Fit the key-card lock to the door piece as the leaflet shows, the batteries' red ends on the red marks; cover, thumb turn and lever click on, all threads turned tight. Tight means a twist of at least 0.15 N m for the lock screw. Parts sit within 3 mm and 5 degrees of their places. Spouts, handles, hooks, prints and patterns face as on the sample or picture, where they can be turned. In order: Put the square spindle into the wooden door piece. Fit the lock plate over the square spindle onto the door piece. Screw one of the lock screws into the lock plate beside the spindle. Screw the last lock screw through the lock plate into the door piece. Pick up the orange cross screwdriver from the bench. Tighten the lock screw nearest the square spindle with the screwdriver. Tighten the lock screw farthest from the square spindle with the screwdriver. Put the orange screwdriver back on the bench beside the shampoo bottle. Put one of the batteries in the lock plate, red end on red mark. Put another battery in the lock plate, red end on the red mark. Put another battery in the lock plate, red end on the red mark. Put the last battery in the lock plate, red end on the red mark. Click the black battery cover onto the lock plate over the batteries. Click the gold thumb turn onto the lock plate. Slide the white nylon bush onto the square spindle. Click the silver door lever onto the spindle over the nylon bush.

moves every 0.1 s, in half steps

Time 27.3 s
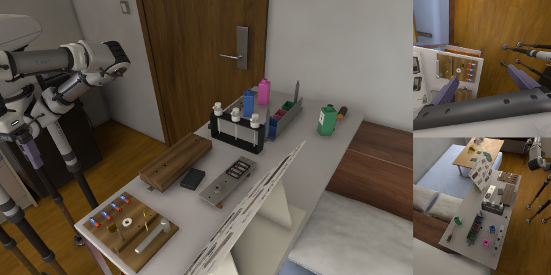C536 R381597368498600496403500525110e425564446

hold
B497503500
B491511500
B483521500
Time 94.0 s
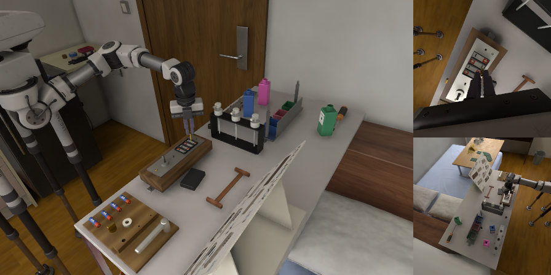C536 R477641453499600500599501517007e406581506

R527522573500438498500
R514536542500458498500
R505530515502480500500
hold
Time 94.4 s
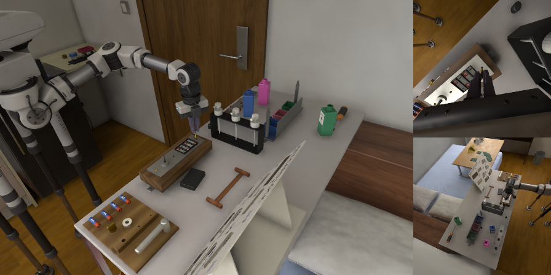C536 R480646461500600500591500542007e404582509

R500500498500500500500
hold
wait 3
R500502502
R500504502
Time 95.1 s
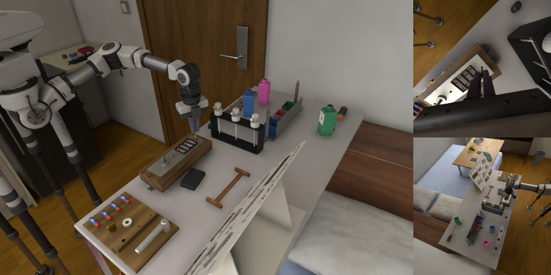C536 R480646461500600500591500542007e404582509

R500506502e500510504
R500508500
R500514500
R500520500
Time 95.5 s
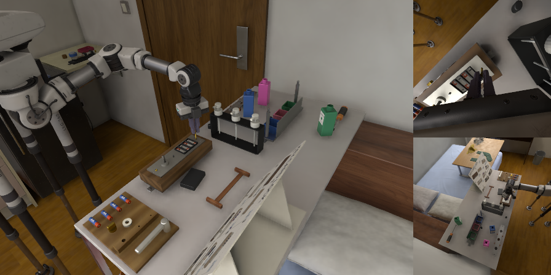C536 R480647461500600500591500542007e404584510

R500526500
R500528500
R498530500
R498526500500504500500
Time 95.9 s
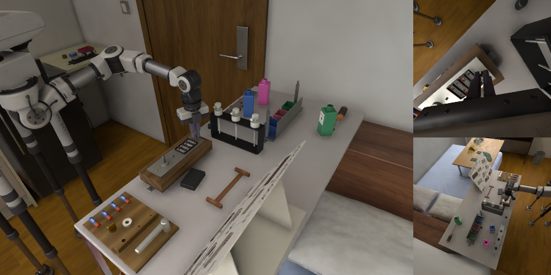C536 R480653461500600500591500542007e404587510

R500518500500522500500
R500506500500546500500
R500504500500576500500
R500504500500600500500
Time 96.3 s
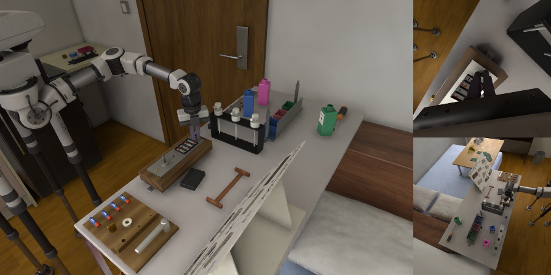C536 R479655461500600500599500514007e404588510

R500504500500612500500
R500504500500616502500
R500504500500616502500
R500504500500616500500
